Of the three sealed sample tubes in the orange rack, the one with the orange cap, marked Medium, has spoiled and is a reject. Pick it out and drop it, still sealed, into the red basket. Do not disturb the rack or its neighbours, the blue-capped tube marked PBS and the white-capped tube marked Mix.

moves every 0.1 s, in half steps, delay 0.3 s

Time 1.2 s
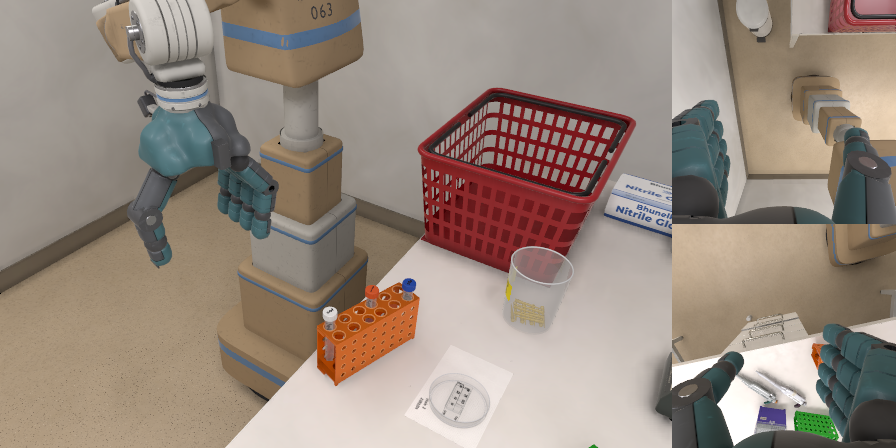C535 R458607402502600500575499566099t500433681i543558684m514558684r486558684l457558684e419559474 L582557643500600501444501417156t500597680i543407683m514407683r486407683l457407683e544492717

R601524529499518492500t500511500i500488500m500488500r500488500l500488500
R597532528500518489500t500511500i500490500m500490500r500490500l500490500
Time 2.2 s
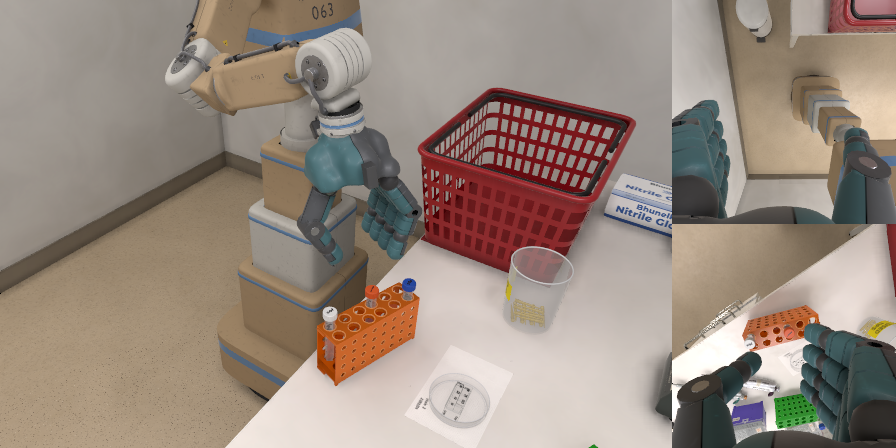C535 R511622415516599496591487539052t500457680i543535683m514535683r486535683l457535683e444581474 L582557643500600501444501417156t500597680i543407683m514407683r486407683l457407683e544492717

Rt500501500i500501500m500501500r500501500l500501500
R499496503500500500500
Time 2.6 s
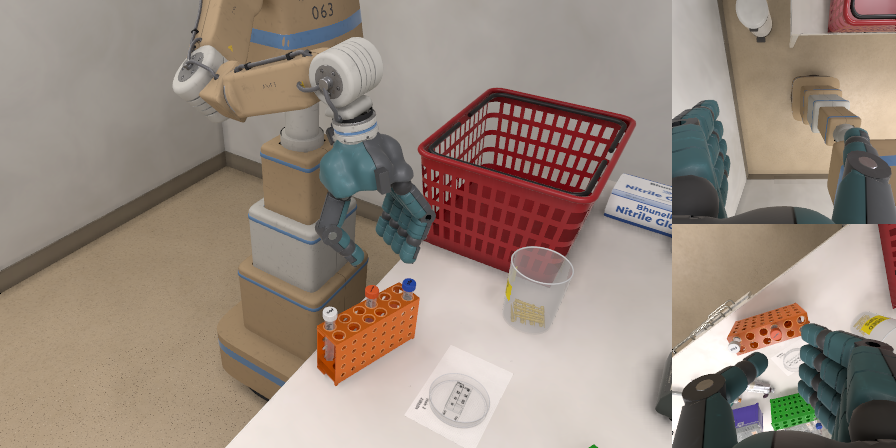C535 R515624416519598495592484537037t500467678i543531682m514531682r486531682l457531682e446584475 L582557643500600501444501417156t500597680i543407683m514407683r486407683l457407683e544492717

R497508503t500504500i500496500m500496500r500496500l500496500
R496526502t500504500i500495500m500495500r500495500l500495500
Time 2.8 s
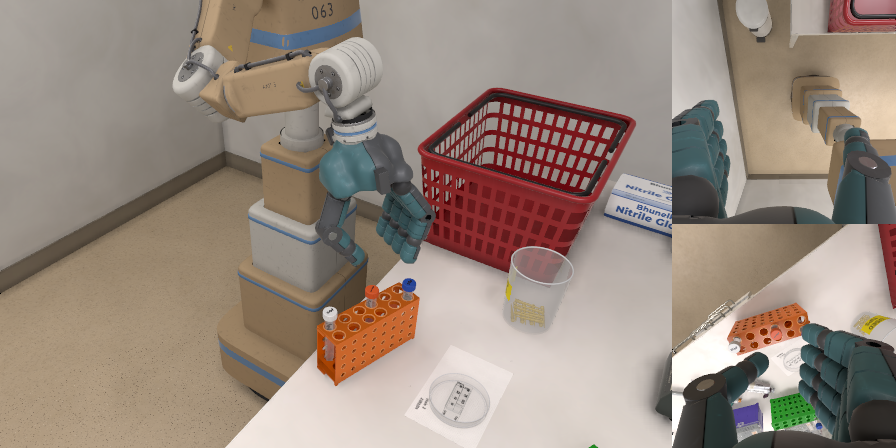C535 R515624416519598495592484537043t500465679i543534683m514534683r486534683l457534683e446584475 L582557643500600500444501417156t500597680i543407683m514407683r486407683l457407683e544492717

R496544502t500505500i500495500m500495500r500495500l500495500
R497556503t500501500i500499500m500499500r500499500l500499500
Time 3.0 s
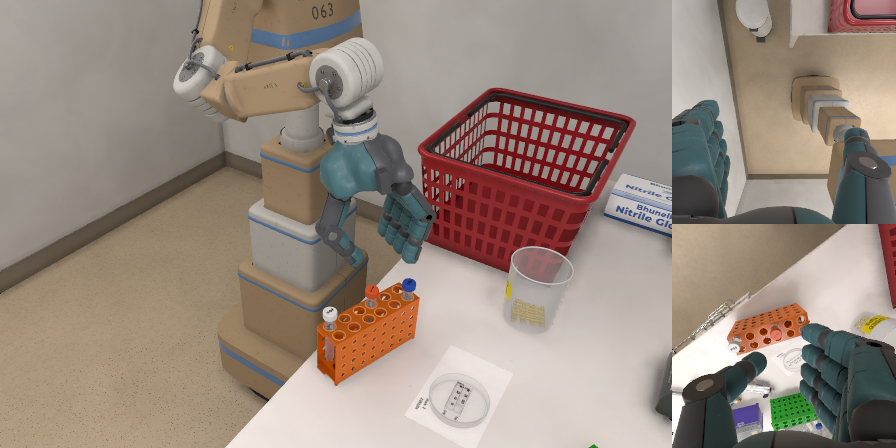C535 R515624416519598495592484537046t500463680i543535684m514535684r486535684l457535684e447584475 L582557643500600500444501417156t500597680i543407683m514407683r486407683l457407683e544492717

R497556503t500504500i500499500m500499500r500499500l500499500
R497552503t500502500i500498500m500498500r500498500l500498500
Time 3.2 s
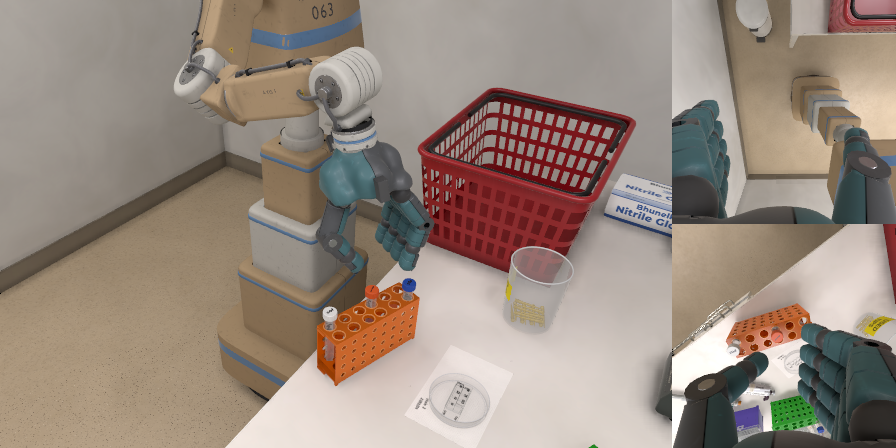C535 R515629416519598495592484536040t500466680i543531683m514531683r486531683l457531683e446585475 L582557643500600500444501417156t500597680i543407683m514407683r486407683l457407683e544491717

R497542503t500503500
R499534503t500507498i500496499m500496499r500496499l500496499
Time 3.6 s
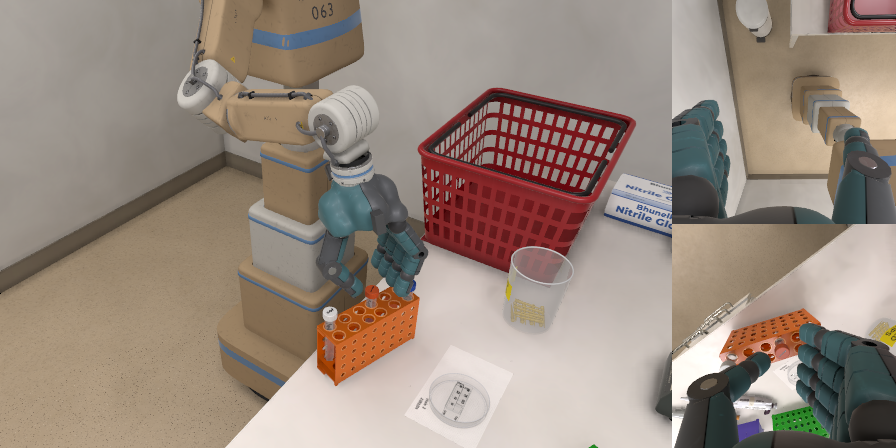C535 R514641416519598496592484537035t500468680i543529683m514529683r486529683l457529683e446591478 L582557643500600500444501417156t500597680i543407683m514407683r486407683l457407683e544491717

R500504504t500510501i500489501m500489501r500489501l500489501
Rt500501500i500501500m500501500r500501500l500501500
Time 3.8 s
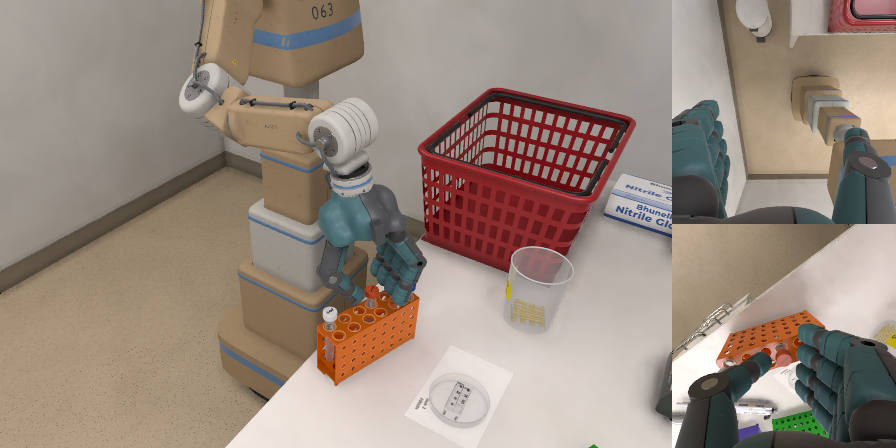C535 R515645415519598496592484537030t500471680i543527683m514527683r486527683l457527683e447592479 L582557643500600500444501417156t500597680i543407683m514407683r486407683l457407683e544492717

Rt500505498i500498499m500498499r500498499l500498499
Rt500499500i500496500m500499500r500496500l500496500
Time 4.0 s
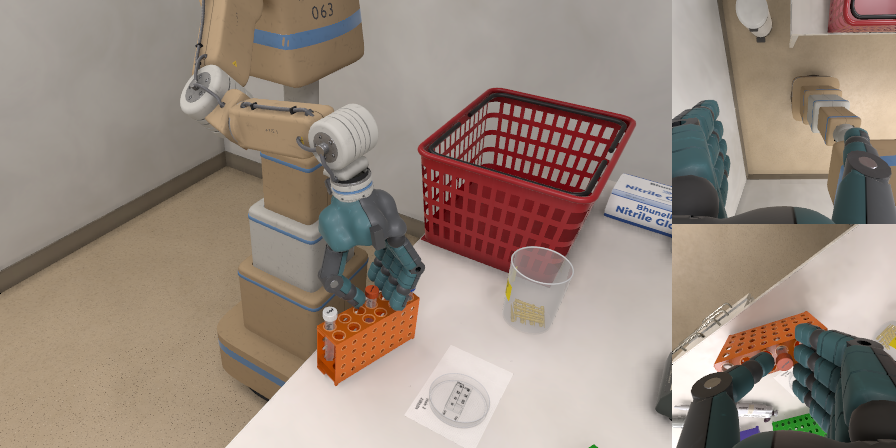C535 R515647416519598495592484537022t500475680i543522683m514522683r486522683l457522683e447593479 L582557643500600500444501417156t500597680i543407683m514407683r486407683l457407683e544492717

Rt500503500i500496500m500496500r500496500l500496500
Rt500506498i500496499m500496499r500496499l500496499
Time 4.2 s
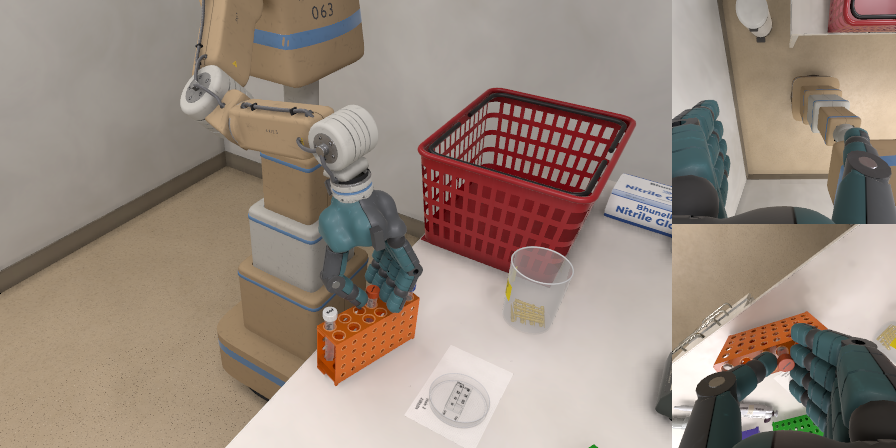C535 R515647415519598495592484537018t500477680i543521684m514521684r486521684l457521684e447593480 L582557643500600500444501417156t500597680i543407683m514407683r486407683l457407683e544492717

Rt500509497i500497499r500497499l500497499
hold
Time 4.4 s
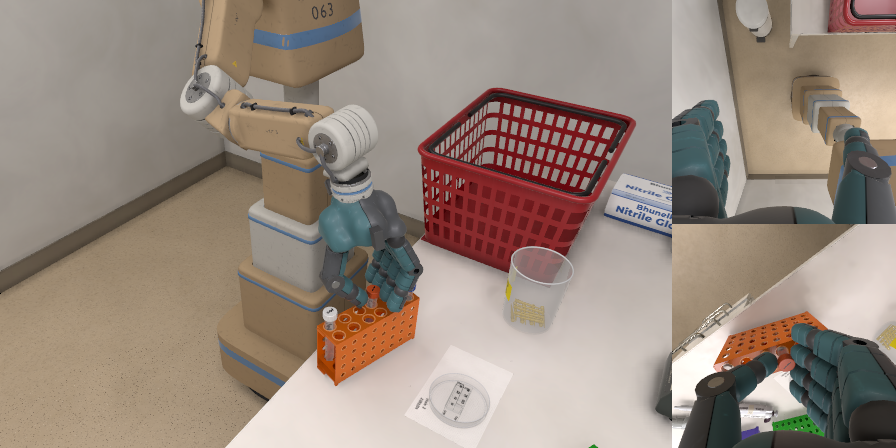C535 R515647416519598495592484537015t500478679i543519683m514519683r486519683l457519683e447593480 L582557643500600500444501417156t500597680i543407683m514407683r486407683l457407683e544492717

Rt500508497i500497499m500498499r500497499l500497499
R498494505t500508498
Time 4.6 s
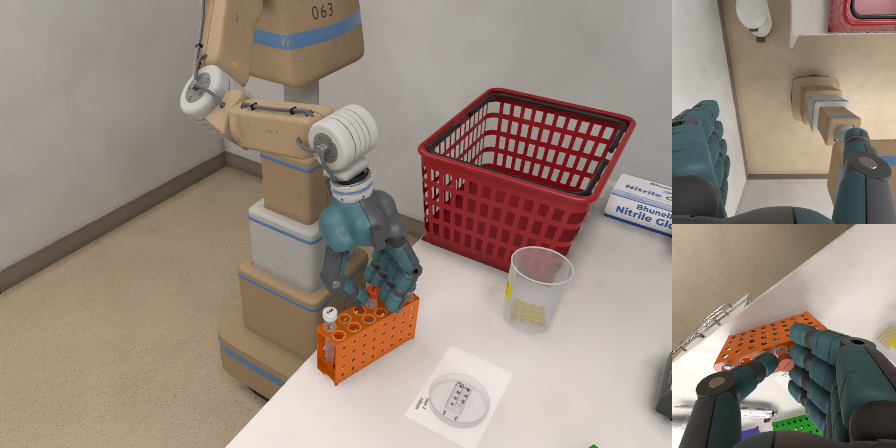C535 R515647416519598495592484537013t500478680i543517683m514517683r486517683l457517683e447593480 L582557643500600500444501417156t500597680i543407683m514407683r486407683l457407683e544491717

R499492507
hold
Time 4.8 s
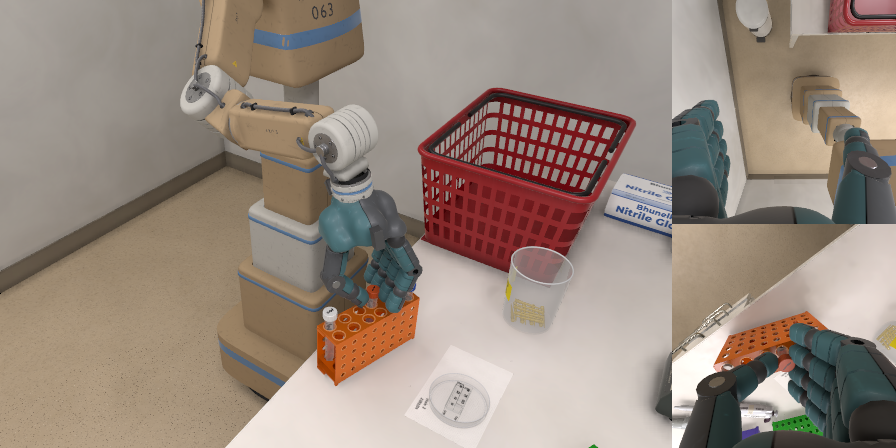C535 R515647415519598495592484537012t500479679i543517683m514517683r486517683l457517683e447593480 L582557643500600500444501417156t500597680i543407683m514407683r486407683l457407683e544491717

hold
hold
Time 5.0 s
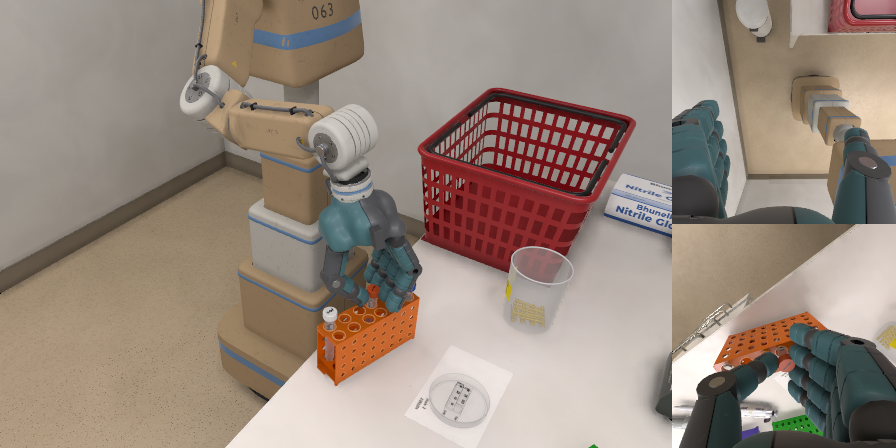C535 R515647416519598495592484537012t500480679i543517683m514517683r486517683l457517683e447593480 L582557643500600501444501417156t500597680i543407683m514407683r486407683l457407683e544491717

hold
R499486503
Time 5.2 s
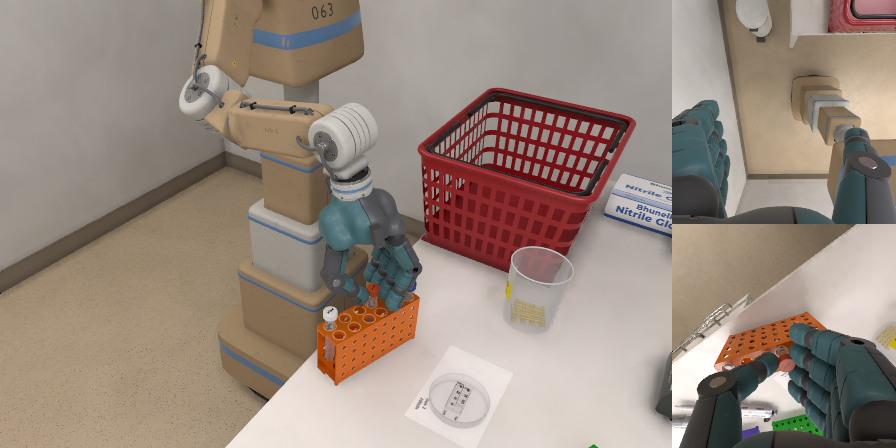C535 R515646416519598495592484537012t500480679i543517683m514517683r486517683l457517683e447593480 L582557643500600501444501417156t500597680i543407683m514407683r486407683l457407683e544492717

R497476503
R497460503
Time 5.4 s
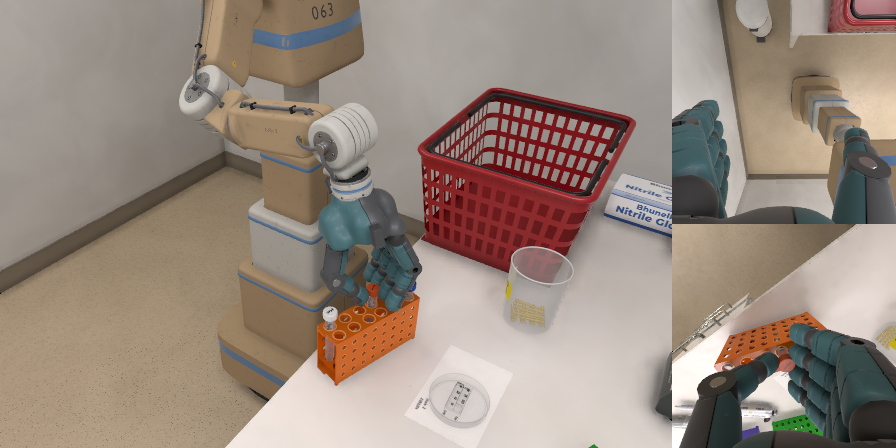C535 R515646416519598495592484537012t500480679i543517683m514517683r486517683l457517683e447593480 L582557643500600500444501417156t500597680i543407683m514407683r486407683l457407683e544492717

R499448503
R499434503
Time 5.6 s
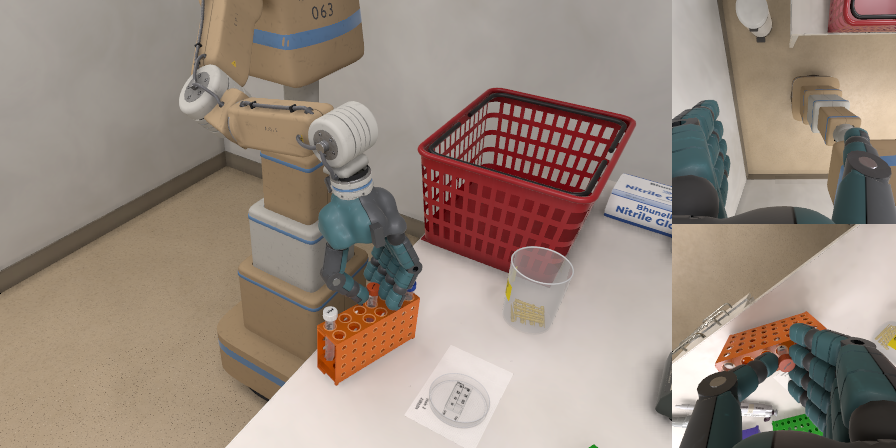C535 R515645416519598495592484537012t500480679i543517683m514517683r486517683l457517683e447593479 L582557643500600500444501417156t500597680i543407683m514407683r486407683l457407683e544492717

R500424504
R500416504
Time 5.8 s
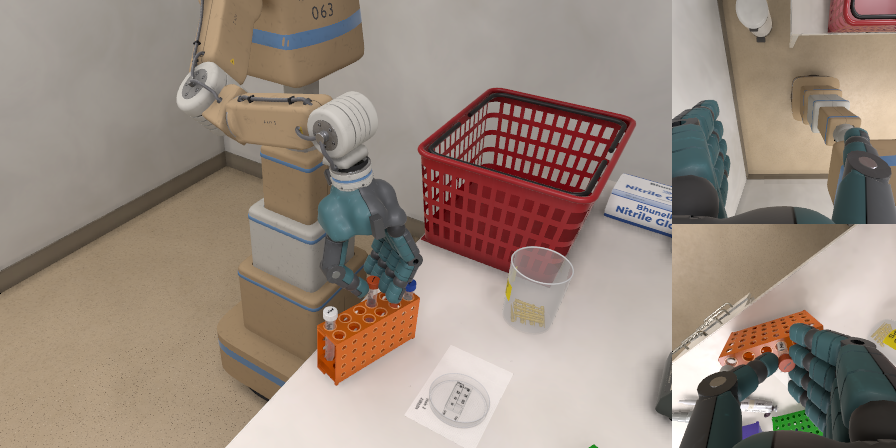C535 R514641416519598495592484537012t500480679i543517683m514517683r486517683l457517683e446592479 L582557643500600501444501417156t500597680i543407683m514407683r486407683l457407683e544492717

R499418503t500508497m500497499
R499426503
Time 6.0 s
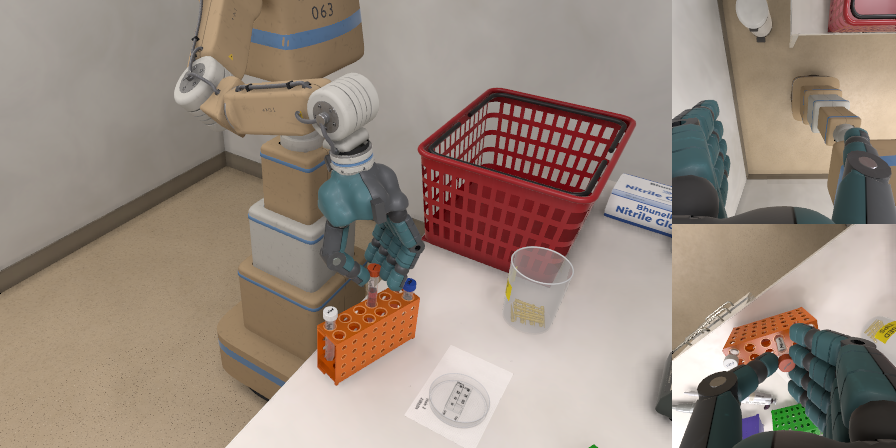C535 R514634416519598495592484537012t500480679i543517683m514517683r486517683l457517683e446589477 L582557643500600500444501417156t500597680i543407683m514407683r486407683l457407683e544492717

R499436503t500509497i500496499r500496499l500496499
R500450504m500496499
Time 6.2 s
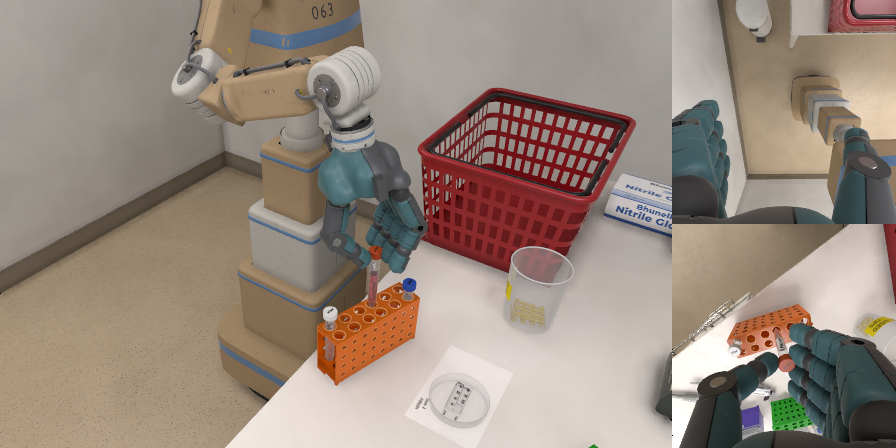C535 R515625416519598495592484537012t500480679i543517683m514517683r486517683l457517683e445585476 L582557643500600501444501417156t500597680i543407683m514407683r486407683l457407683e544492717

R500462504
R497478503
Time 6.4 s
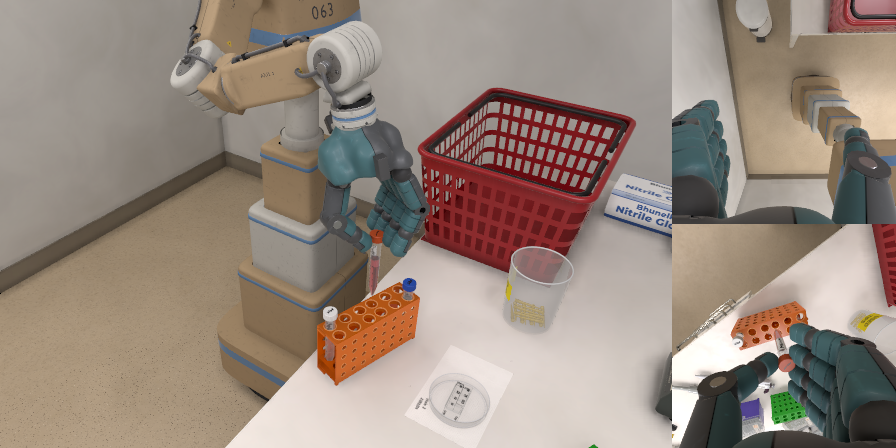C535 R514618416519598495592484536012t500480679i543517683m514517683r486517683l457517683e446581474 L582557643500600500444501417156t500597680i543407683m514407683r486407683l457407683e544491717

hold
hold
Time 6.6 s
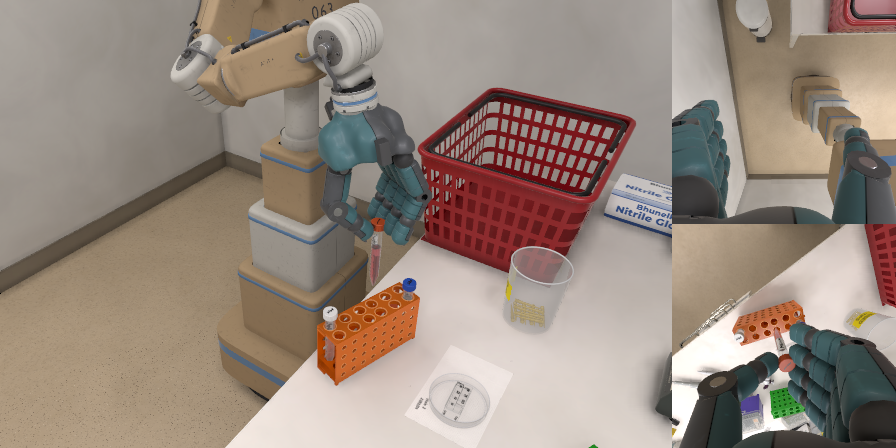C535 R515613416519598495592484537011t500480679i543517683m514517683r486517683l457517683e447579473 L582557643500600501444501417156t500597680i543407683m514407683r486407683l457407683e544491717

hold
R506480515499498498500
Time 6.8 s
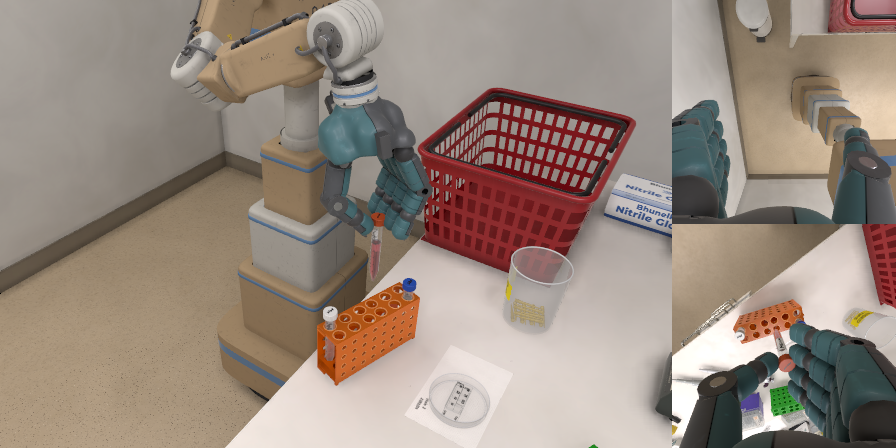C535 R514612416519598495592484536011t500480679i543517683m514517683r486517683l457517683e447577473 L582557643500600501444501417156t500597680i543407683m514407683r486407683l457407683e544491717

R514462527498496496500
R523444538498496494500
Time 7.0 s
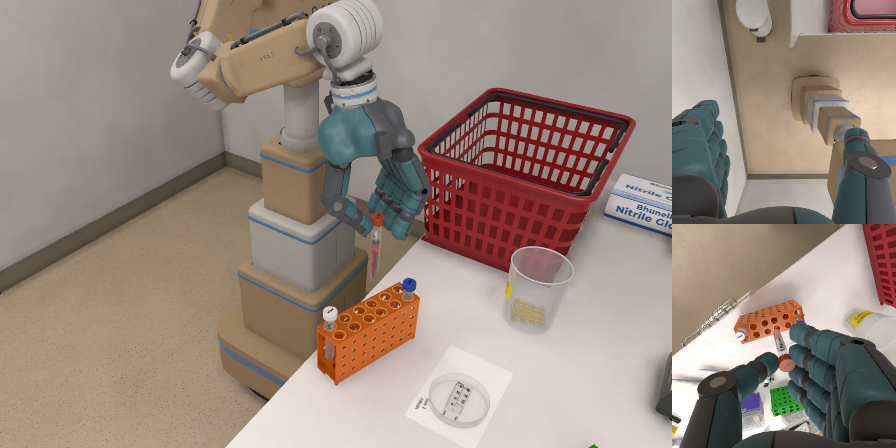C535 R514612416519598495592484536011t500480679i543517683m514517683r486517683l457517683e447577473 L582557643500600501444501417156t500597680i543407683m514407683r486407683l457407683e544492717

R529438548499494492500
R539436562500492489500
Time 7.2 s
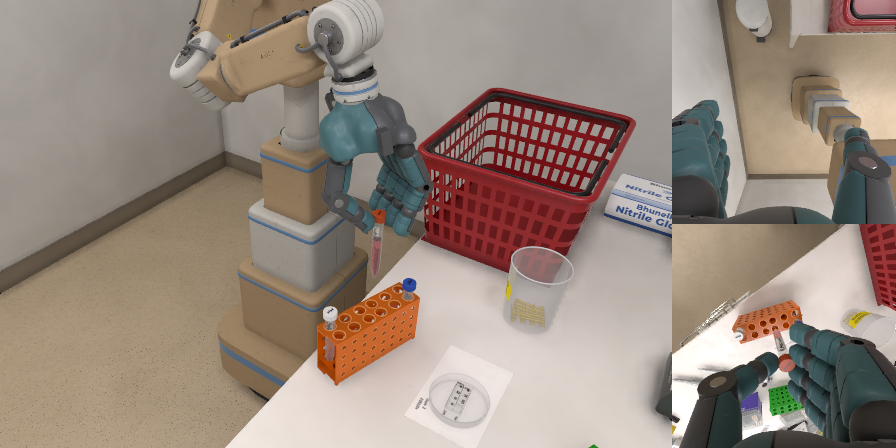C535 R515609417520598495591484537011t500480679i543517683m514517683r486517683l457517683e447577473 L582557643500600501444501417156t500597680i543407683m514407683r486407683l457407683e544492717

R548440571503492486500
R556448576505492485500
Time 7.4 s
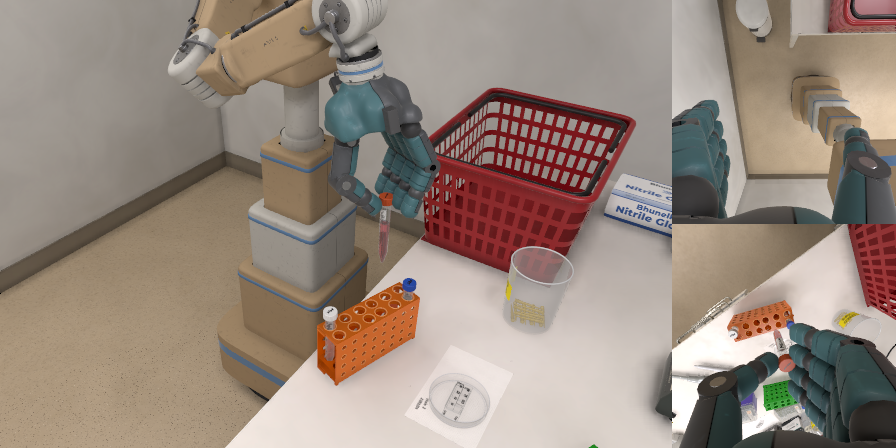C535 R519604421522597495590482539011t500480679i543517683m514517683r486517683l457517683e446576472 L582557643500600501444501417156t500597680i543407683m514407683r486407683l457407683e544492717

R560456579506490484500
R563462582509490485500
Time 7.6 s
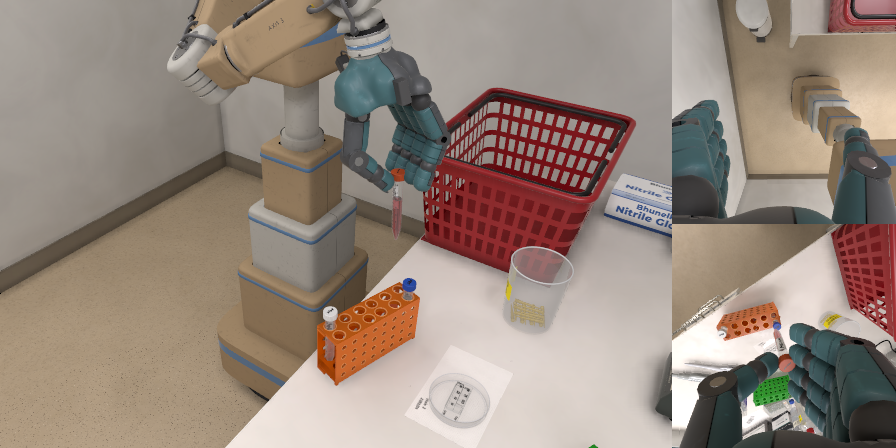C535 R523597428526596495588478542011t500480679i543517683m514517683r486517683l457517683e446574472 L582557643500600500444501417156t500597680i543407683m514407683r486407683l457407683e544492717

R565468581509492485500
R567474580509492485500
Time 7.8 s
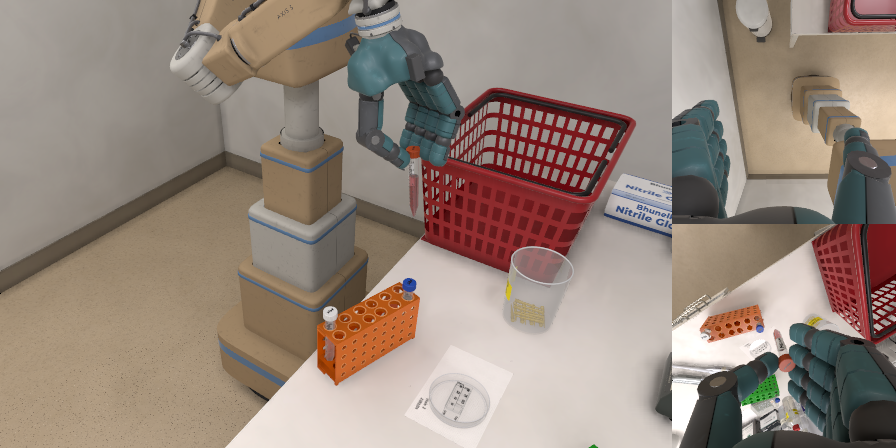C535 R530592436532595497586473544011t500480679i543517683m514517683r486517683l457517683e447574472 L582557643500600501444501417156t500597680i543407683m514407683r486407683l457407683e544491717

R567478580509492485500
R567482580510492487500
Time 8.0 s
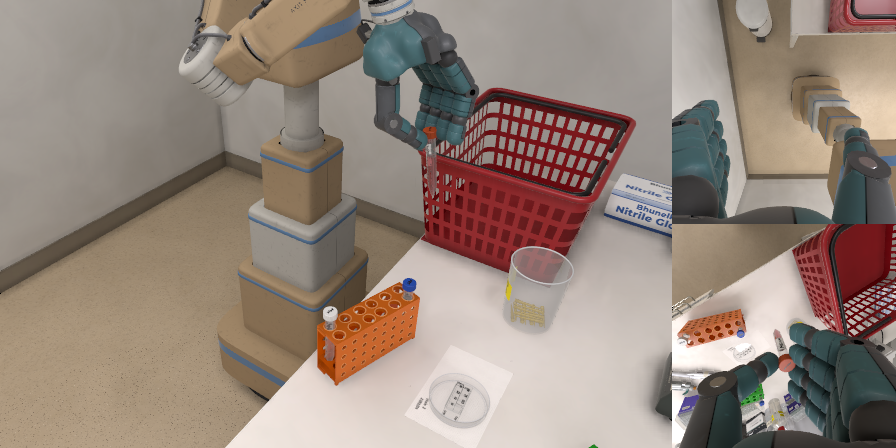C535 R537588445537593501582467546011t500480679i543517683m514517683r486517683l457517683e451575472 L582557643500600501444501417156t500597680i543407683m514407683r486407683l457407683e544491717

R569484581510492487500
R570488579512494486500
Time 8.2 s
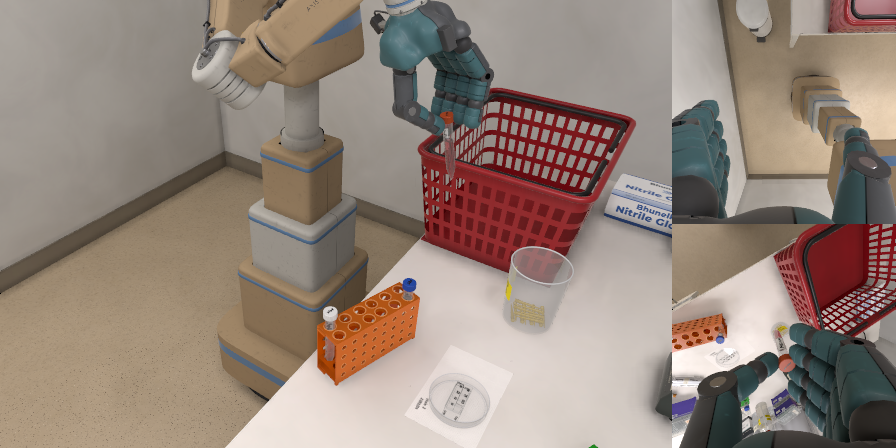C535 R544586453541591505579462547011t500480679i543517683m514517683r486517683l457517683e455577473 L582557643500600501444501417156t500597680i543407683m514407683r486407683l457407683e544491717

R570492577512496488500
R572496576513496490500
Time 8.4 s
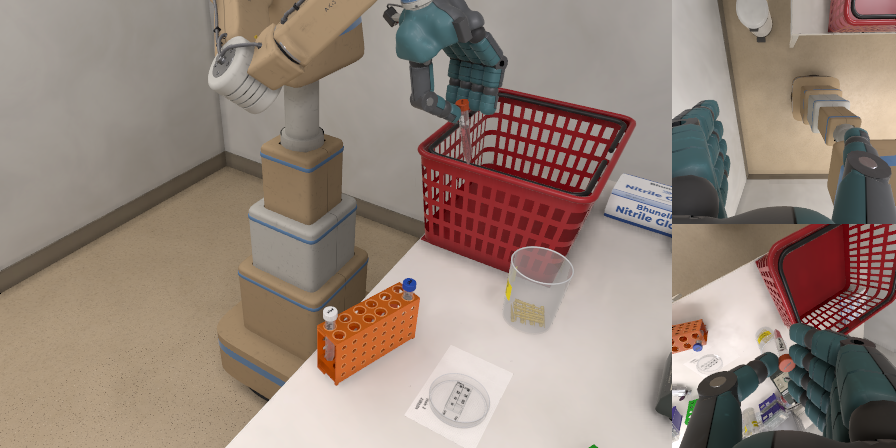C535 R552585462545589509576456548011t500480679i543517683m514517683r486517683l457517683e461579474 L582557643500600501444501417156t500597680i543407683m514407683r486407683l457407683e544491717

R573500575514496492500
R573508573515496494500
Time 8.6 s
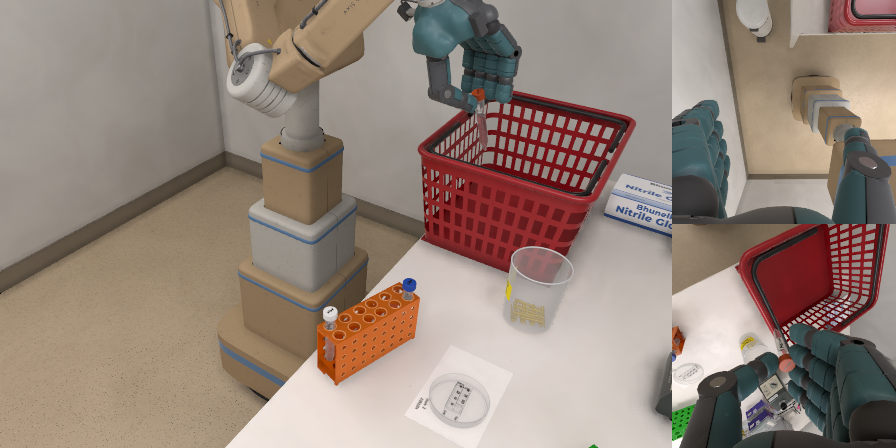C535 R560584470549586513573451547011t500480679i543517683m514517683r486517683l457517683e468582476 L582558643500600501444501417156t500597680i543407683m514407683r486407683l457407683e544491717

R572518572513498495500
R568534567513500499500
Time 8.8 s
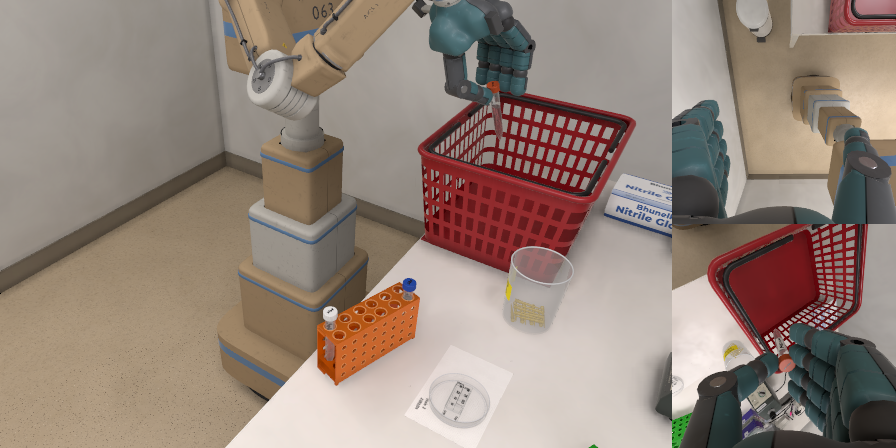C535 R569584479551584518571447546011t500480679i543517683m514517683r486517683l457517683e476586480 L582558643500600501444501417156t500597680i543407683m514407683r486407683l457407683e544491717

R565548561510502502500
R557564552507504506500
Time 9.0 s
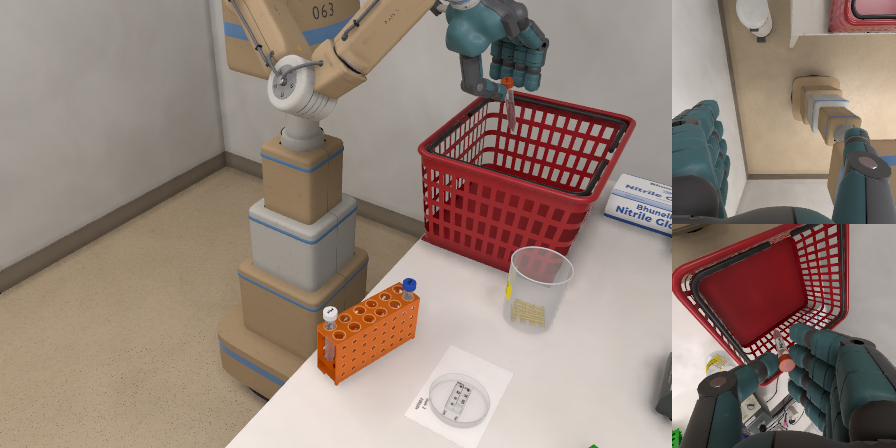C535 R577585487552582523569443544011t500480679i543517683m514517683r486517683l457517683e484589485 L582558643500600501444501417156t500597680i543407683m514407683r486407683l457407683e544491717

R549576544502504510500
R538586534498504512500
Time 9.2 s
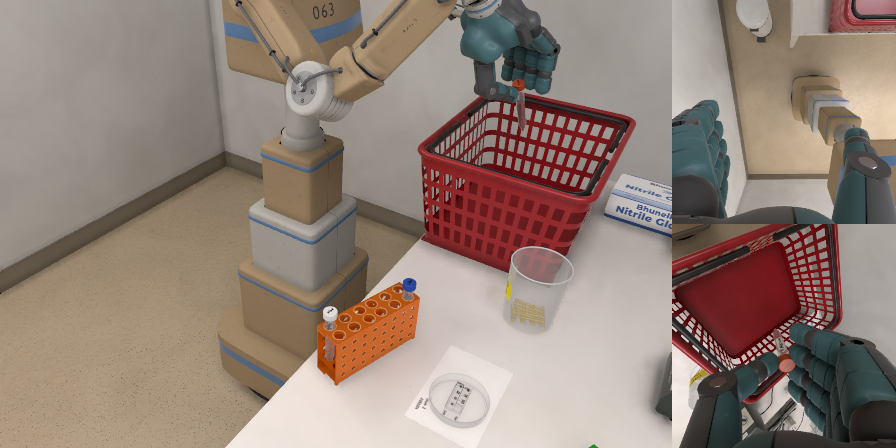C535 R585590494552581527570442541011t500480679i543517683m514517683r486517683l457517683e492593491 L583558643500600501444501417156t500597680i543407683m514407683r486407683l457407683e544492717

R531592526497506514500
R525598518496508517500
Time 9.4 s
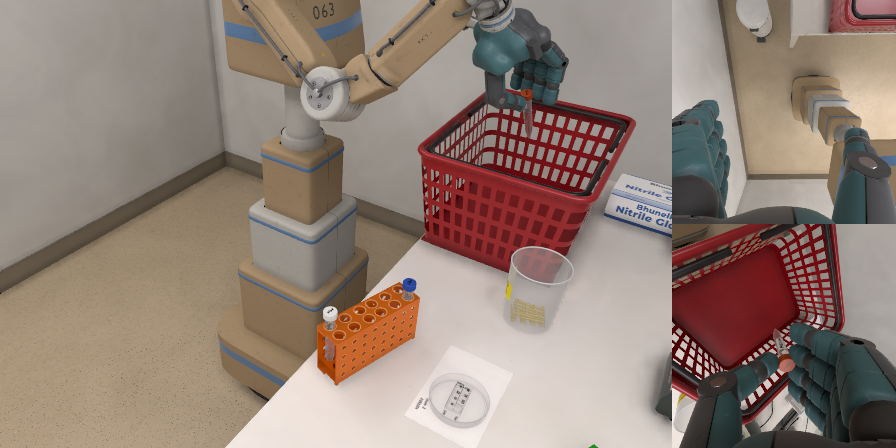C535 R591598499550582528572443539011t500480679i543517683m514517683r486517683l457517683e498597498 L583558643500600500444501417156t500597680i543407683m514407683r486407683l457407683e544492717

R521600513493506520500
R516600506493504520500
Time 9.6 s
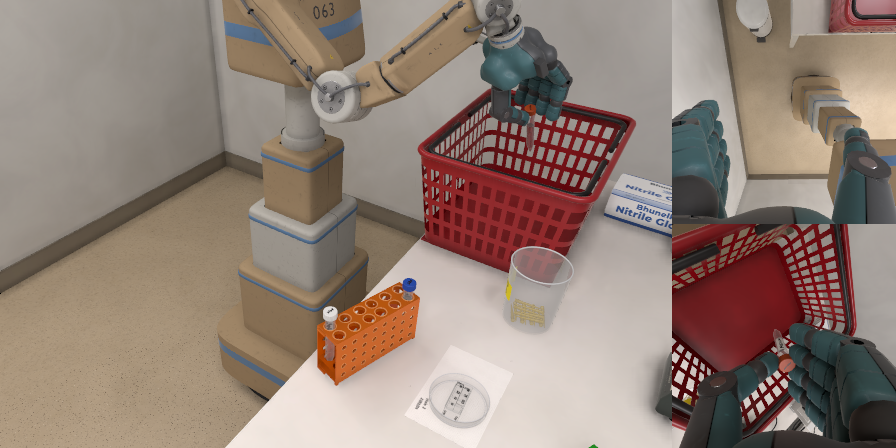C535 R596608503546585527576447538011t500480679i543517683m514517683r486517683l457517683e502600505 L583558644500600500444501417156t500597680i543407683m514407683r486407683l457407683e544492717

R512594502494504518500
R507582497495504513500
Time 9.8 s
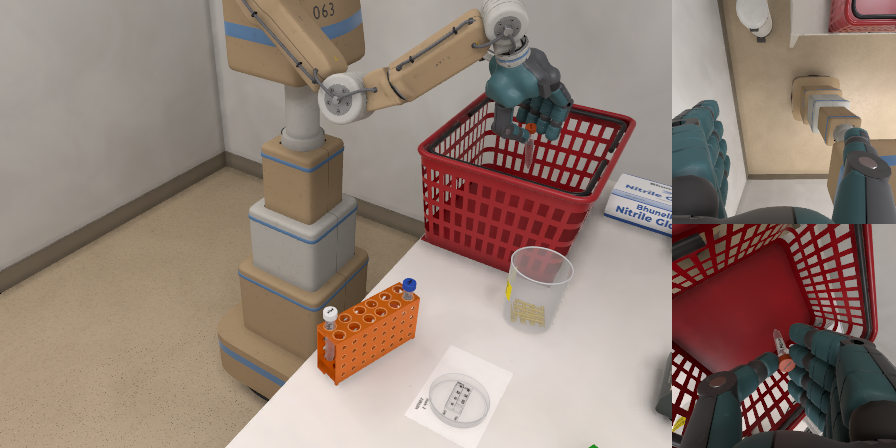C535 R599619505540588525580453537011t500480679i543517683m514517683r486517683l457517683e505603512 L582558643500600500444501417156t500597680i543407683m514407683r486407683l457407683e544491717

R503566497498502510500
R500546496
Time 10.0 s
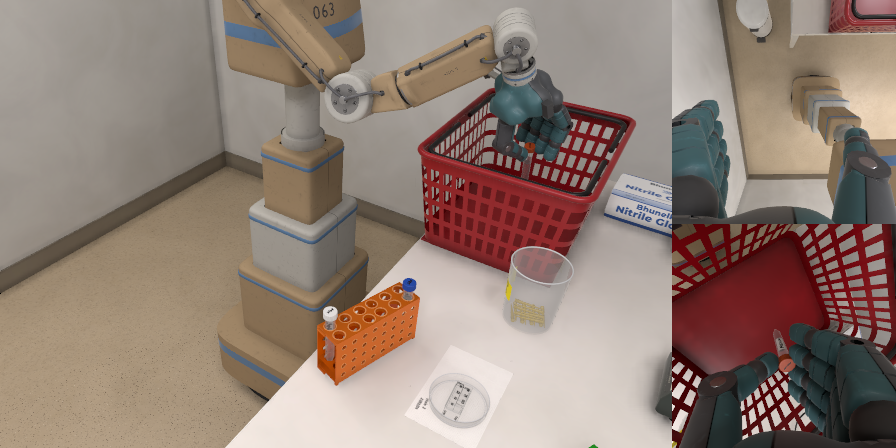C535 R601630506533591523584460537011t500480679i543517683m514517683r486517683l457517683e508604517 L583558644500600500444501417156t500597680i543407683m514407683r486407683l457407683e544491717

R498530496499500503500
R497514497
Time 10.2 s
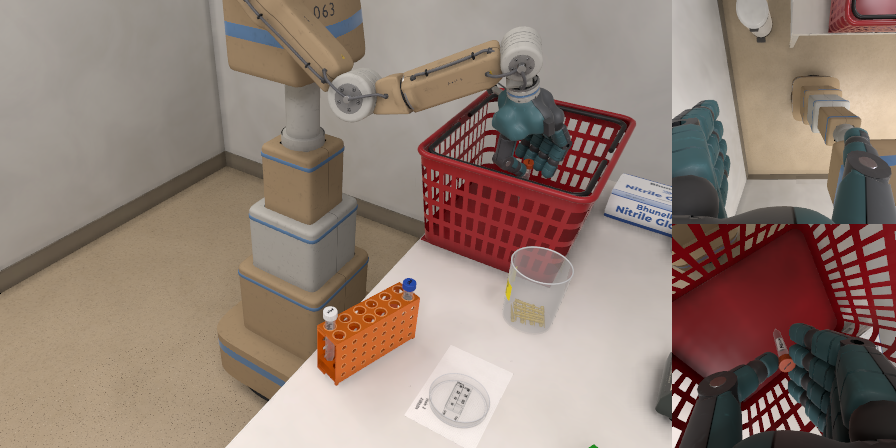C535 R602639506529593521586465536011t500480679i543517683m514517683r486517683l457517683e510605520 L583558643500600500444500417156t500597680i543407683m514407683r486407683l457407683e544491717

hold
hold
